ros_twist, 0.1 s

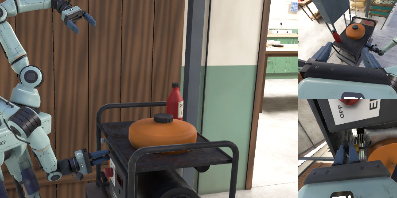R 423 116 779, 69 69 23, 15 17 -97, 16. L 134 367 1291, 86 -9 -51, -28 -91 -32, 94. Camera 1278 -1197 1405, -44 87 -23, 89 46 3

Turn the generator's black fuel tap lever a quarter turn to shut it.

right_twist: {linear: {x: -0.012, y: -0.016, z: -0.010}, angular: {x: 0.00, y: 0.00, z: 0.00}}
right_gripper: {position: 0.040}
left_twist: {linear: {x: 0.117, y: 0.031, z: -0.061}, angular: {x: 0.12, y: 0.02, z: 0.35}}
left_gripper: {position: 0.094}
